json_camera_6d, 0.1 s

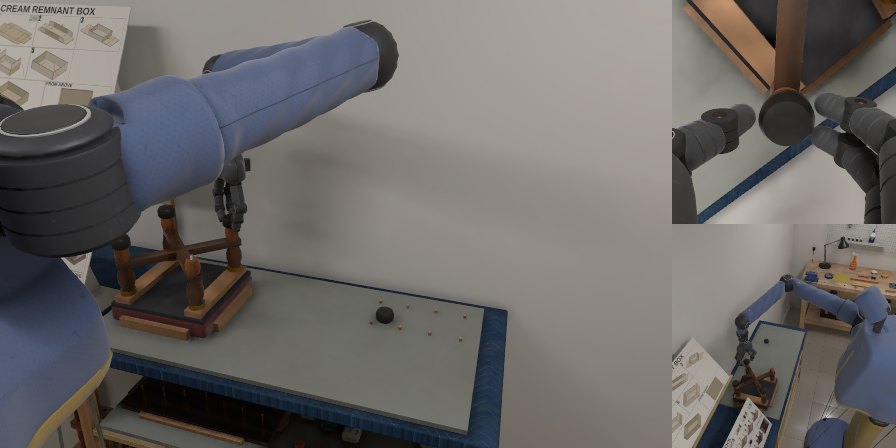R -264 -15 1405, -5 92 40, -47 -37 80, 48, tips 0 -36 176, 15 34 178, -15 35 177. Base. Camera 801, 1 -91 -41
{"arm": {"position": [-0.264, -0.015, 1.405], "rotation": [-0.883, 0.147, -0.445, -0.466, -0.373, 0.802], "gripper": 0.048, "thumb": [0.000, -0.036, 0.176], "index": [0.015, 0.034, 0.178], "middle": [-0.015, 0.035, 0.177]}, "base": [0.000, 0.000, 0.000]}

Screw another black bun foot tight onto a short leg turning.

{"arm": {"position": [-0.264, -0.016, 1.405], "rotation": [-0.617, 0.286, -0.733, -0.785, -0.283, 0.551], "gripper": 0.050, "thumb": [0.000, -0.036, 0.176], "index": [0.015, 0.035, 0.178], "middle": [-0.015, 0.035, 0.178]}, "base": [0.000, 0.000, 0.000]}
